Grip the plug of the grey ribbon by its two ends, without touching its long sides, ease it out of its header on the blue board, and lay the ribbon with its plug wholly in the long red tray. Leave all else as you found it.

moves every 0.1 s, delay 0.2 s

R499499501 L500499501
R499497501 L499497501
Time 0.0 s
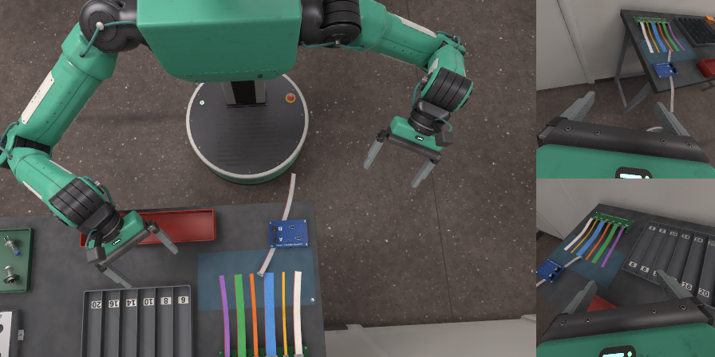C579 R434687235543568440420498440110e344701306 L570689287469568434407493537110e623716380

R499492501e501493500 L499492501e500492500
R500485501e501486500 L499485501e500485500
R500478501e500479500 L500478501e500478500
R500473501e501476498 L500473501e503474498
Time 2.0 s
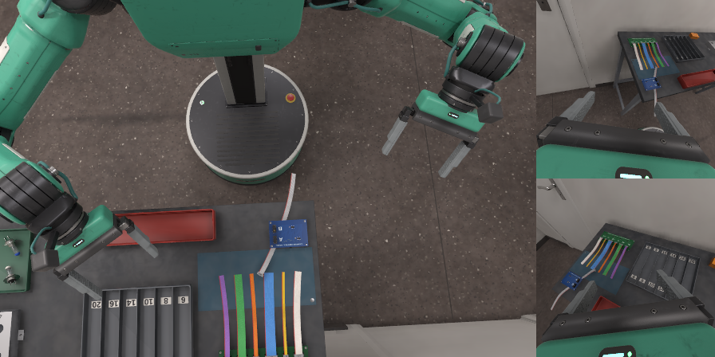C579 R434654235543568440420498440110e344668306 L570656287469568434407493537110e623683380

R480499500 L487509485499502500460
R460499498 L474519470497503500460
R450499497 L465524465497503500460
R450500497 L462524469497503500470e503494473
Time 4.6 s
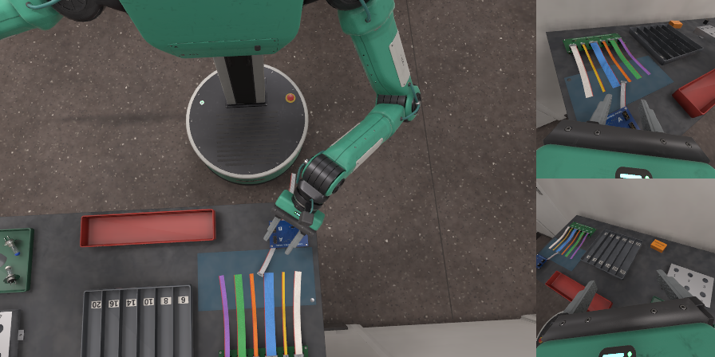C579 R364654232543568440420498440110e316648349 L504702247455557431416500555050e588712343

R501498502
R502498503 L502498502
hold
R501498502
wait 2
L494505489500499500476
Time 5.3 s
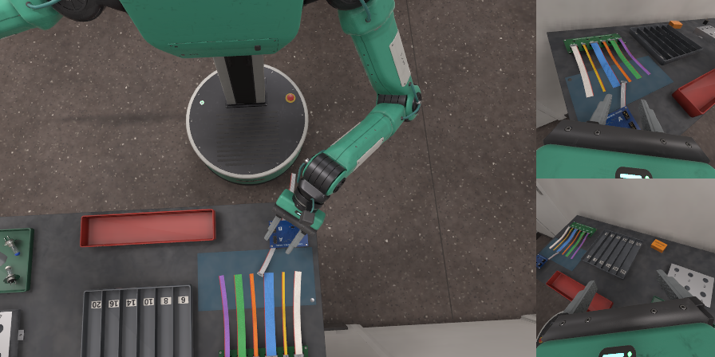C579 R364654232543568440420498440110e316647349 L504702247455557431416500555050e589712343

L488511476
L484513470500498500500
L484513470500498500500
L485513471500498500500
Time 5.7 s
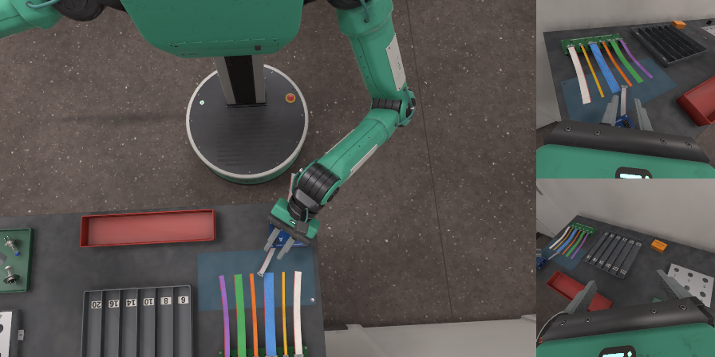C579 R364654232543568440420498440110e316647349 L500706239456558431416500554026e582713338

L486513473500498500500
L490512482
L495511491
L499508497
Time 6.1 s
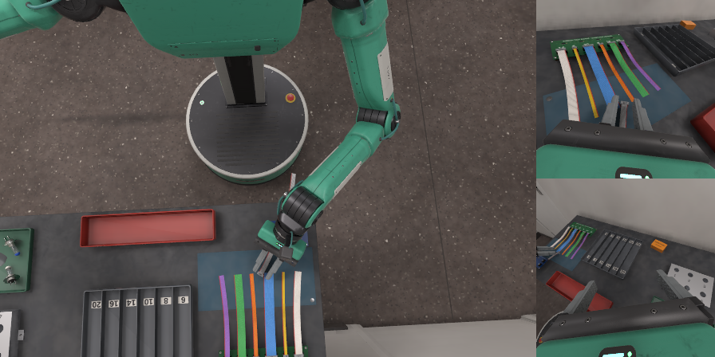C579 R364654232543568440420498440110e316647349 L493712227458558430414500551026e574715332

L500505500
L501503501
L501501501
hold
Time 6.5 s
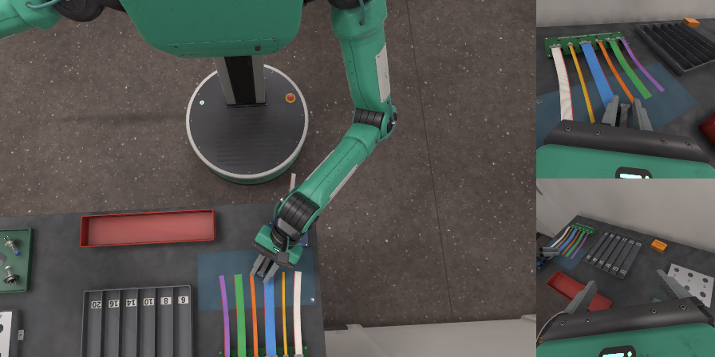C579 R364654232543568440420498440110e316647349 L493714227458558430414500551026e573715332

L501499501500500500474
hold
hold
hold
hold
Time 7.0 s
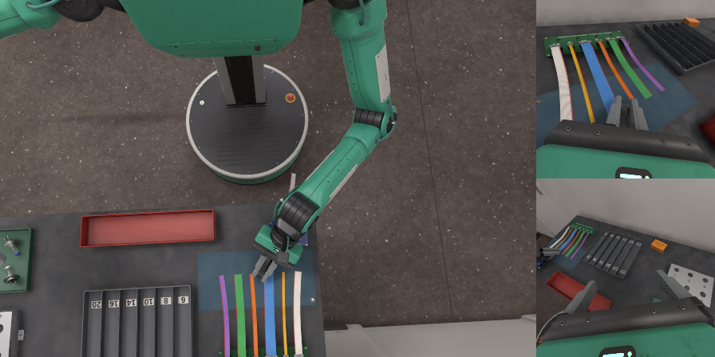C579 R364654232543568440420498440110e316647349 L493714227458558430414500551016e573715332

hold
L499497498
L497494494
L494491489500501500500
L493488485
L491485481500501500500
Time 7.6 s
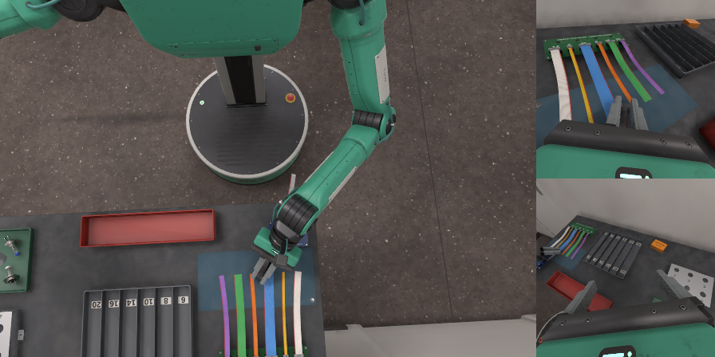C579 R364654232543568440420498440110e316647349 L491712223458558430415500552016e571714329

L489481478
L487477475499502501500
L485474473
L485471473500503500500
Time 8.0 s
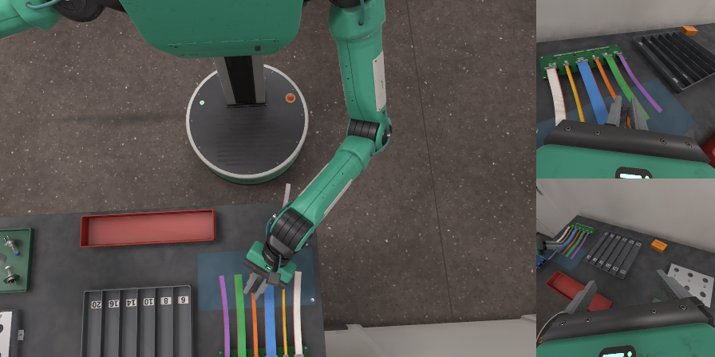C579 R364654232543568440420498440110e316647349 L487705215456557431415500553016e566710319

L486468476500504500500
L487463480500504500500
L488460485500505500500
L488456490500506500500
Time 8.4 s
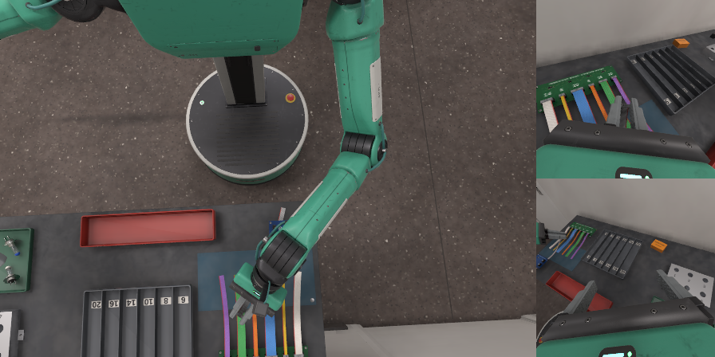C579 R364654232543568440420498440110e316647349 L479691203453558433419500558016e560701306

L490454495499507500500
L491451499500508501500
L492449503500509501500
L492447508500510500500e494473480
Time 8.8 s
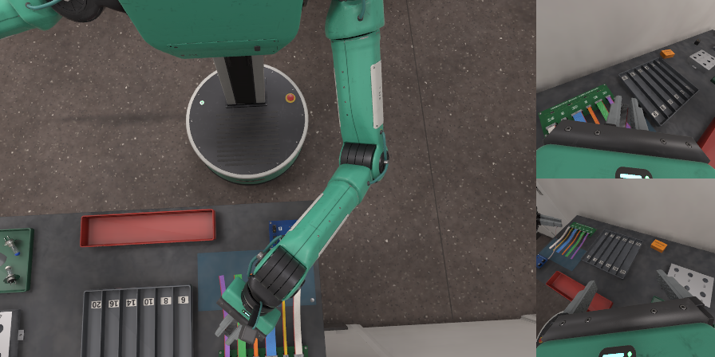C579 R364654232543568440420498440110e316647349 L475674201447557438424500565016e557690296

L491448512500510500500
L489451516500511500500
L487455519500512500500
L484460524500513501500
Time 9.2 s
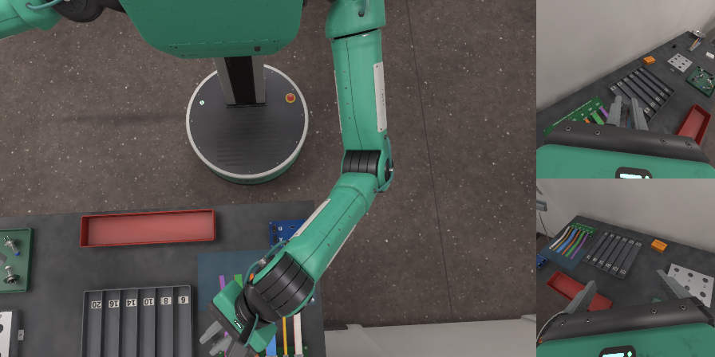C579 R364654232543568440420498440110e316647349 L471653205438558446434500575016e555679288

L482466529500514501500
L478473534499515500500
L475479538499517500500e486493495
L472485542500518501500e483499497
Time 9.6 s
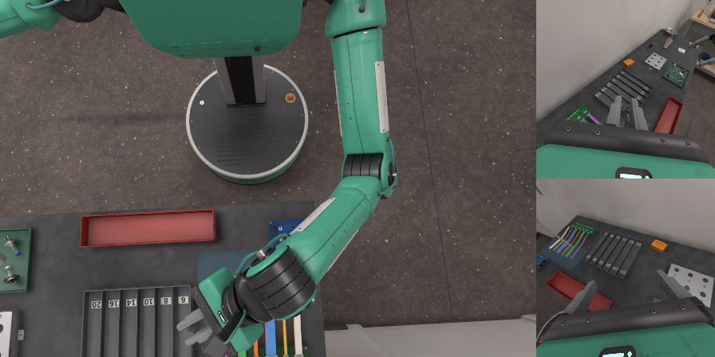C579 R364654232543568440420498440110e316647349 L463639217429557459451500587016e553671284

L470490546501519501500e483501498
L469495548500519500500e483502498
L468497549500518500500e481503499
L471499546500517500500e481504500
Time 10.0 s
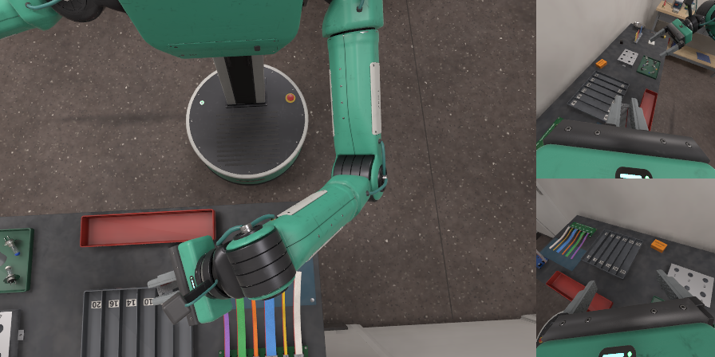C579 R364654232543568440420498440110e316647349 L449635238420557482478500598016e546671284

L475499540500515500500e482503500
L480499533500512500500
L483499528500510500500
L488499522500508501500
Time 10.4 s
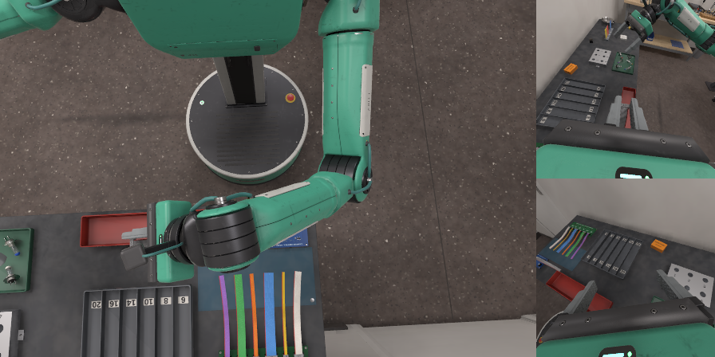C579 R364654232543568440420498440110e316647349 L439635253418558498498500600016e539673284

L492499516500506501500
L496499509
hold
hold
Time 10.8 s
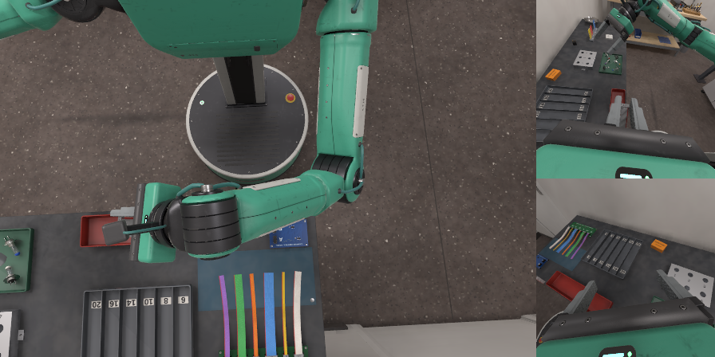C579 R364654232543568440420498440110e316647349 L436635259418557504505500600016e536673284

hold
hold
hold
hold
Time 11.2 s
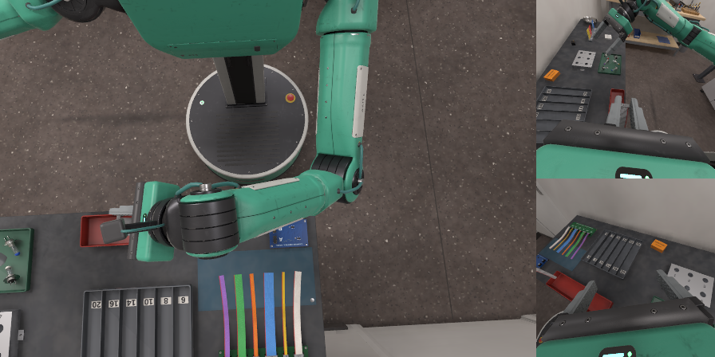C579 R364654232543568440420498440110e316647349 L436635259418557504505500600016e536673284

hold
hold
hold
hold
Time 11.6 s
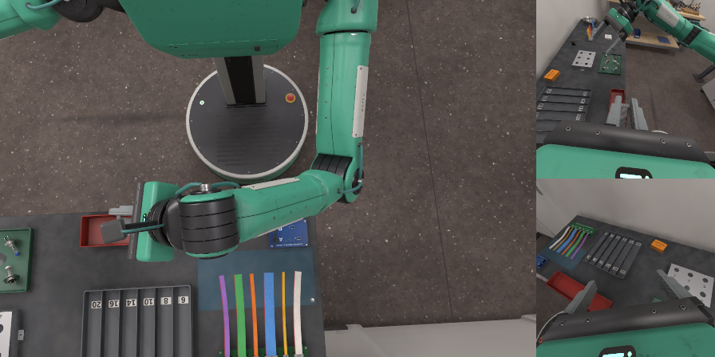C579 R364654232543568440420498440110e316647349 L436635259418557504505500600016e536673284

hold
hold
hold
hold
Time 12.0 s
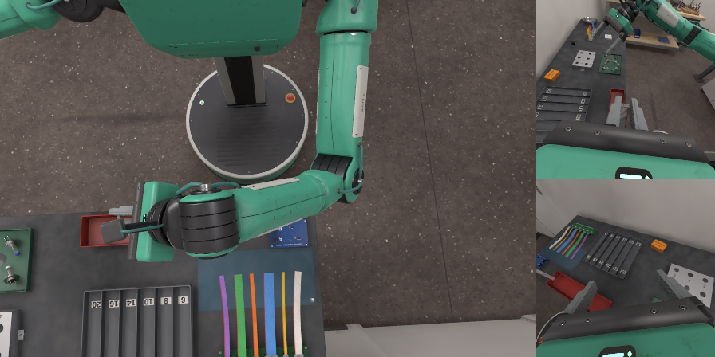C579 R364654232543568440420498440110e316647349 L436635259418557504505500600016e536673284

hold
hold
hold
hold
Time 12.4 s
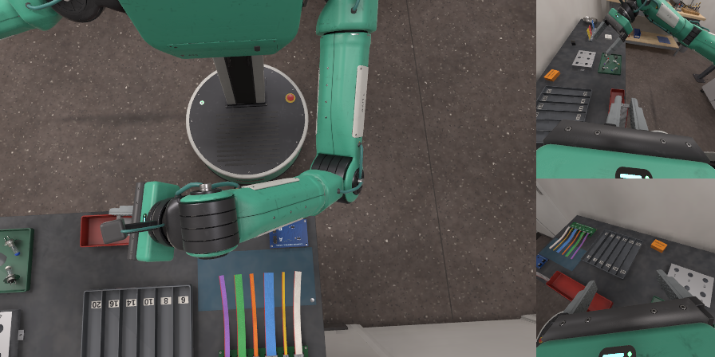C579 R364654232543568440420498440110e316647349 L436635259418557504505500600016e536673284

hold
hold
hold
hold
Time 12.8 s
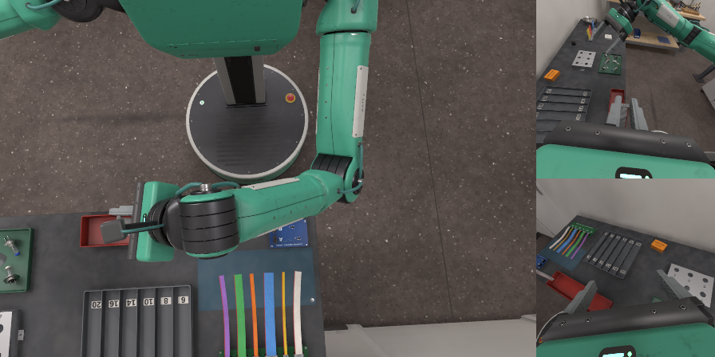C579 R364654232543568440420498440110e316647349 L436635259418557504505500600016e536673284

hold
hold
L501503501
L500508500
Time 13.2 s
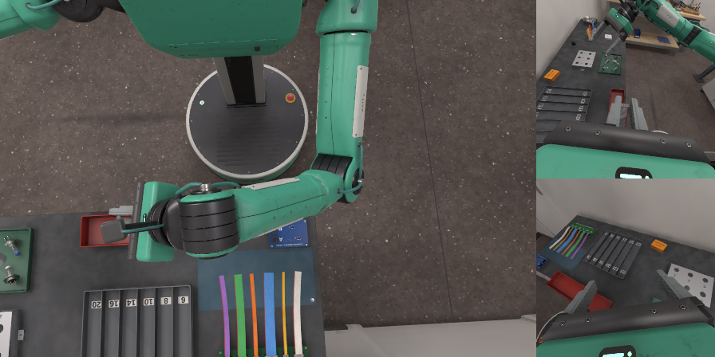C579 R364654232543568440420498440110e316647349 L436635259418557504505500600016e536673284

L499513498
L497516498
L492520498
L485523497e490511506
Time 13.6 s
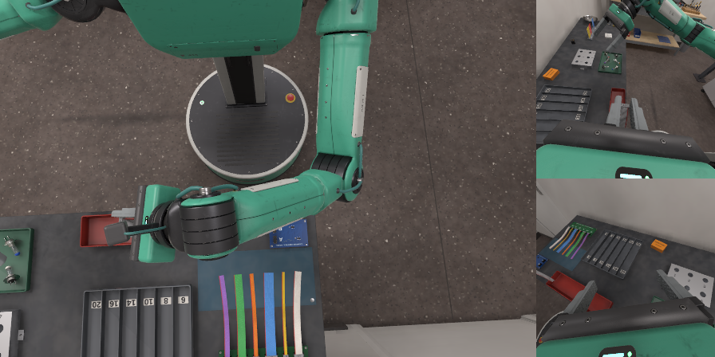C579 R364654232543568440420498440110e316647349 L435640258418557504505500600016e537676285

L477523497e483510506
L470523498500499499500e479507505
L464523499e476504503
L459524500500500498500e472501503
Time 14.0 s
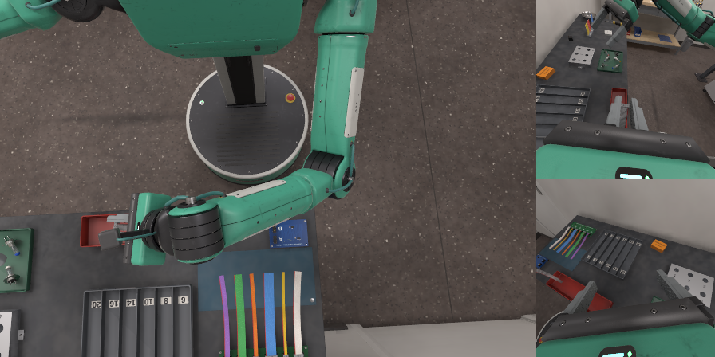C579 R364654232543568440420498440110e316647349 L425650256418558504505500600016e531680288

L457526500500500497500e470499503
L458528500499500497500e470499504
L461532500499499496500e472500506
L464536500499499496500e475499505
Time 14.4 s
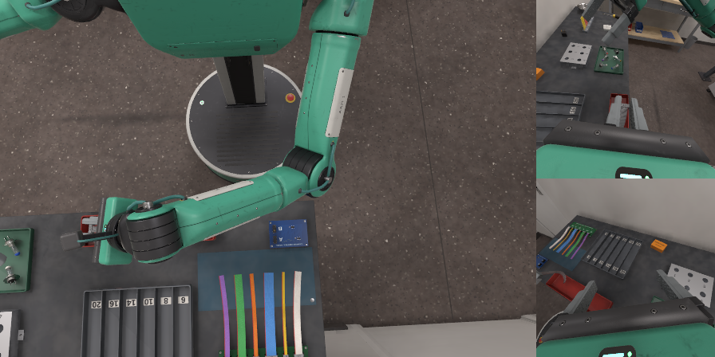C579 R364654232543568440420498440110e316647349 L407662256421561504505500600016e519680289

L468541501500500496500e484494501
L473545500500500495500e486496501
L478546500499500495500
L482547501499500496500
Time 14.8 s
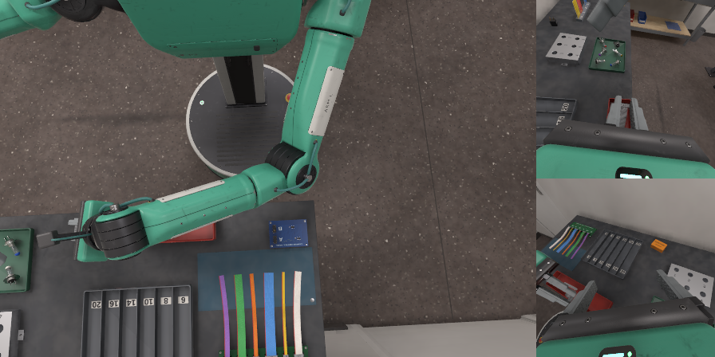C579 R364654232543568440420498440110e316647349 L393679256425566504505500600016e512679291

L486547501500499497500
L491546502500499497500
L495539502
L497531502499500499500
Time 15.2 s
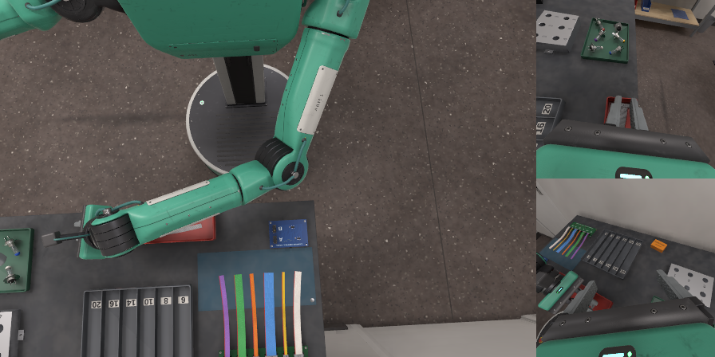C579 R364654232543568440420498440110e316647349 L386701256429570504505500600016e506683295

L498522501
L500515501
L501507501
L501501501
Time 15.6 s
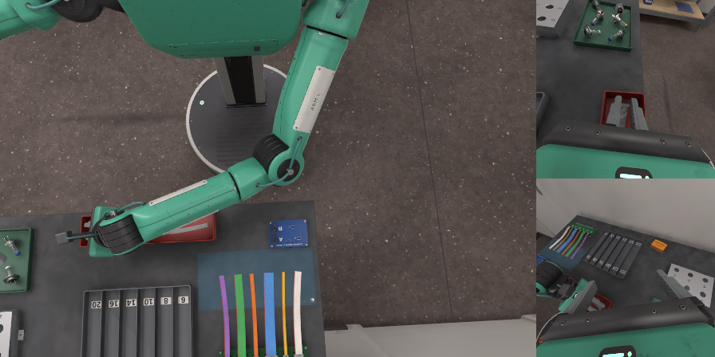C579 R364654232543568440420498440110e316648349 L385710256429570503505500600016e505686297

hold
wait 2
L499505501
L498510501500499500500e497495498
L498509501e498494497
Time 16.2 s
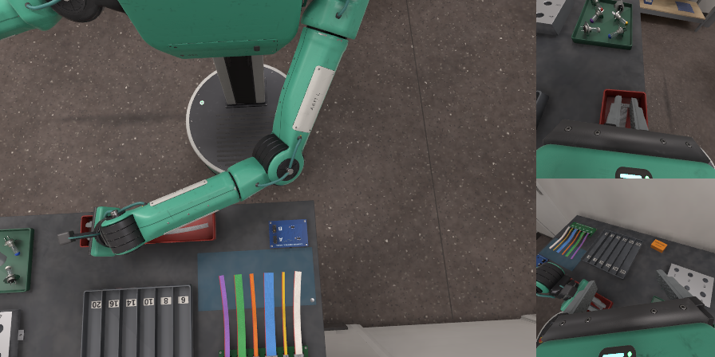C579 R364654232543568440420498440110e316648349 L385711256429570503505500600016e505687298

L500503500500500500511
L501501501
hold
hold
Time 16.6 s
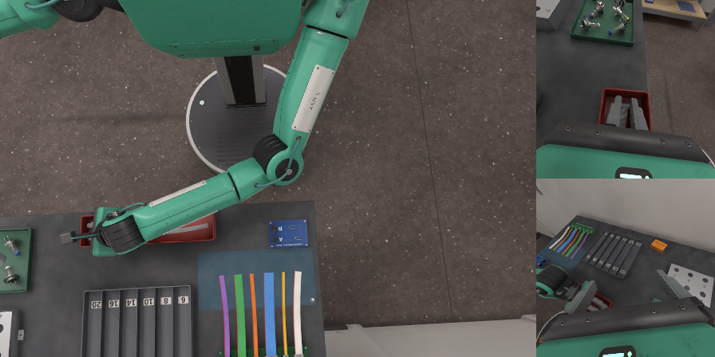C579 R364654232543568440420498440110e316647349 L384714256429571503504500600027e505685297

L501495501
L501480501
L502463501
L508455501
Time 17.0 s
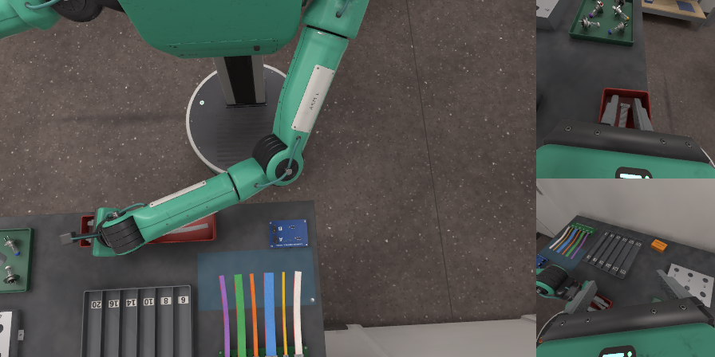C579 R364654232543568440420498440110e316647349 L384713256429571503504500600027e505684296

L516457501
L532467500500500501500
L546477500500500502500e539508494
L554483499500500502500e545512497
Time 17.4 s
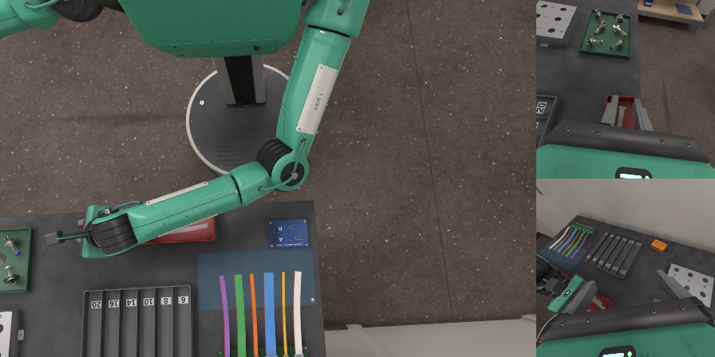C579 R364654232543568440420498440110e316647349 L388696256429571503504500600027e512679291

L556485500500500502500e546510499
L556487500501500502500e546508501
L556487500501501502540e546507503
L556487499500501502540e545506505
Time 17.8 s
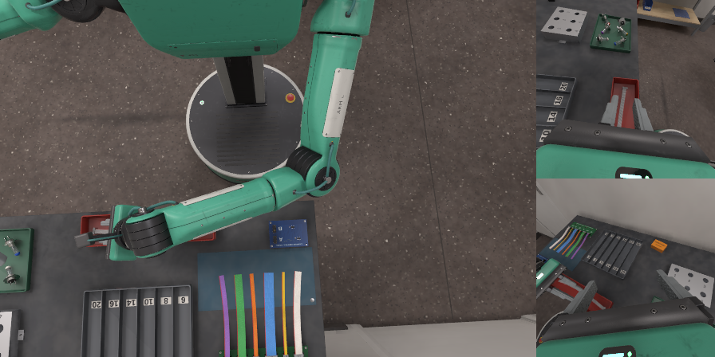C579 R364654232543568440420498440110e316647349 L410689255427569502503501600027e532684290

L556487499500500502530
L556487500500500502500
L556488500500501502500
L556488500501501502500
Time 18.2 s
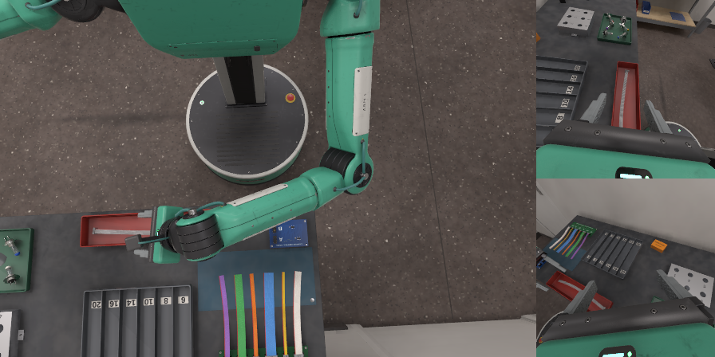C579 R364654232543568440420498440110e316647349 L433684254425566502503500600070e552686292

L552488499501500502500
L534492500
L514497501
hold
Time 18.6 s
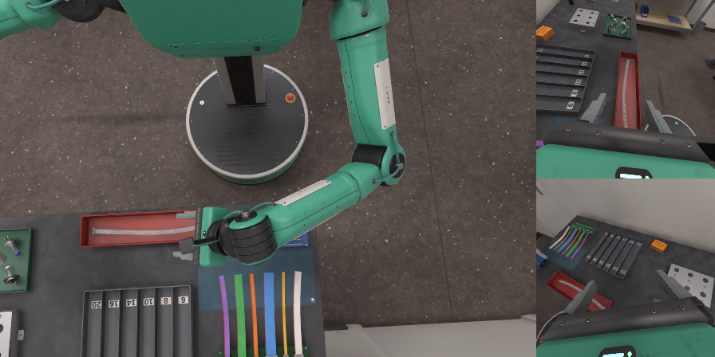C579 R364654232543568440420498440110e316647349 L455679253424564503503500600070e568686296

hold
hold
hold
L501499501
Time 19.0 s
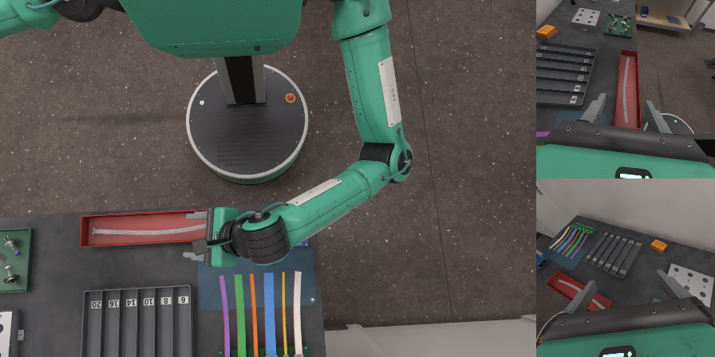C579 R364654232543568440420498440110e316647349 L456679253424564503504500600070e568686296

hold
hold
hold
hold
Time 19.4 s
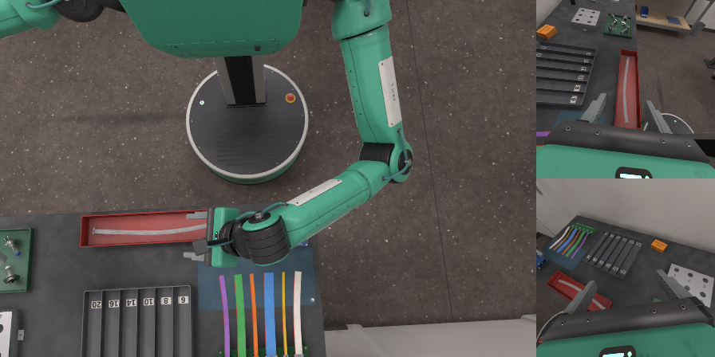C579 R364654232543568440420498440110e316647349 L456679253424564503504500600070e568685296

hold
hold
hold
hold
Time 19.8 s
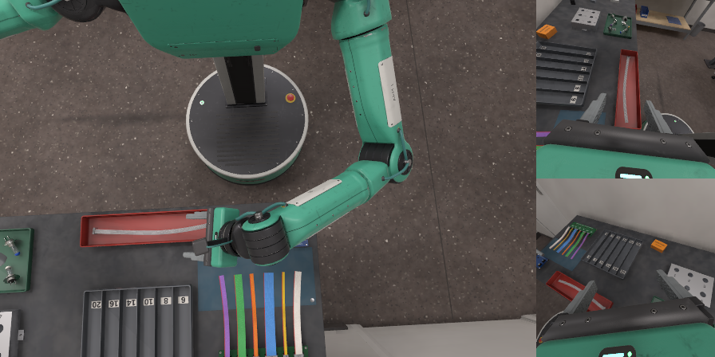C579 R364654232543568440420498440110e316647349 L456679253424564503504500600070e568685296

hold
hold
hold
hold
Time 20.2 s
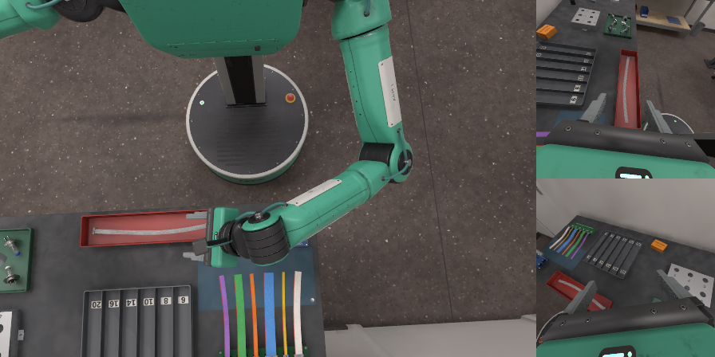C579 R364654232543568440420498440110e316647349 L456679253424564503504500600070e568685296

done
